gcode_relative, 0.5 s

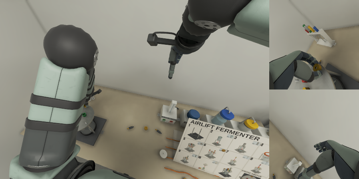R 457 -24 512, 0 0 -100, 100 0 0, 81, tips 13 -10 103, 18 89 104, 3 90 105, -11 90 102. L 379 421 198, 0 1 -100, -28 -96 -1, 18, tips 13 -24 104, 19 -54 104, 5 -55 104, -8 -34 53. Base. Camera 131 22 718, 66 19 -73, 28 -96 0

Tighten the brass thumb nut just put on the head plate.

T1 G91 G1 X-0.3 Y0.0 Z0.1
T2 G91 G1 X-0.8 Y-0.7 Z-1.5 A-0.3 B0.3 C-39.1 S2.7
T2 M100 (thumb) -2.1 4.4 1.9
T2 M100 (index) 0.7 -1.8 0.6
T2 M100 (middle) 0.1 -2.0 1.6
T2 M100 (ring) 0.0 0.0 -2.6
